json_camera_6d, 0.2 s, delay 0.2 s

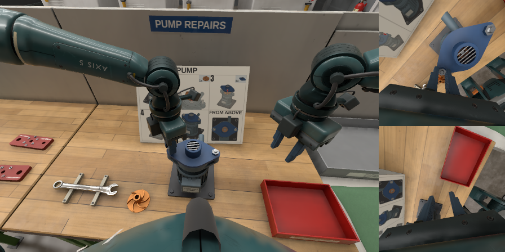R 230 59 402, 0 72 69, 42 63 -65, 36. L -52 57 455, -1 72 70, 46 62 -63, 16. Base. Head 3 45. Camera 530, 0 -71 -70
{"right": {"position": [0.230, 0.059, 0.402], "rotation": [0.905, -0.296, 0.304, 0.424, 0.627, -0.653], "gripper": 0.036}, "left": {"position": [-0.052, 0.057, 0.455], "rotation": [0.885, -0.319, 0.339, 0.465, 0.618, -0.634], "gripper": 0.016}, "base": [0.000, 0.000, 0.000], "head": [0.050, 0.780]}

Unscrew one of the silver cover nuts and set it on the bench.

{"right": {"position": [0.230, 0.059, 0.403], "rotation": [0.905, -0.296, 0.304, 0.424, 0.627, -0.653], "gripper": 0.036}, "left": {"position": [-0.051, 0.056, 0.456], "rotation": [0.134, -0.691, 0.710, 0.991, 0.097, -0.093], "gripper": 0.000}, "base": [0.000, 0.000, 0.000], "head": [0.049, 0.779]}
